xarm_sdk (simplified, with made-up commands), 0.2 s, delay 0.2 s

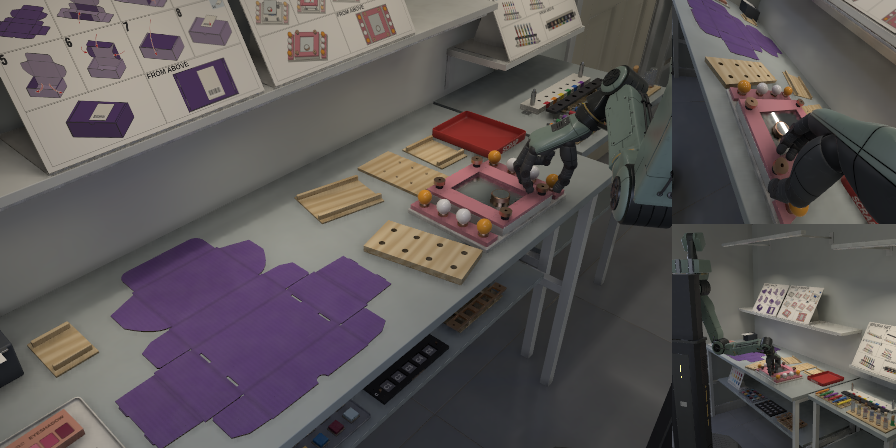R 158 -474 864, 0 0 -100, 100 -7 0, 41, tips 19 26 148, 31 85 150, 8 86 149, -13 49 80. Base. Camera 459 813 1623, 11 -82 -57, -99 -12 -2
arm.set_servo_cartesian([157.6, -474.3, 864.4, 180.0, 0.2, 85.8])
arm.set_gripper_position(299)
arm.move_thumb(19.3, 26.0, 148.4)
arm.move_index(30.9, 85.4, 149.7)
arm.move_middle(8.1, 85.8, 149.3)
arm.move_ring(-13.5, 48.8, 79.5)
base.move(0.0, 0.0, 0.0)

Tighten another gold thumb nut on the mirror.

arm.set_servo_cartesian([157.5, -474.4, 864.5, 180.0, 0.2, 85.8])
arm.set_gripper_position(229)
arm.move_thumb(19.3, 31.0, 148.4)
arm.move_index(30.9, 81.5, 149.7)
arm.move_middle(8.1, 81.8, 149.4)
arm.move_ring(-13.5, 48.9, 79.0)
